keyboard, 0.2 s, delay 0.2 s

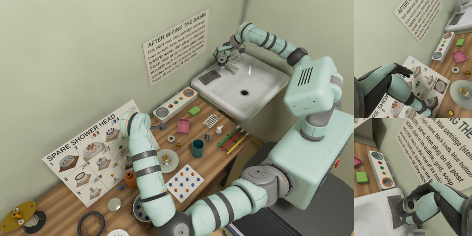R 211 730 928, 0 100 -1, -93 0 36, 37, tips 13 11 105, 20 61 105, 5 59 106. L -159 654 429, 0 100 0, 40 0 -91, 81, tips 13 10 103, 18 -89 104, 3 -90 105. Base. Camera 968, -3 80 60, 100 4 0

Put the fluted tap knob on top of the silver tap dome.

R> d14 r5 w45 e5 x15
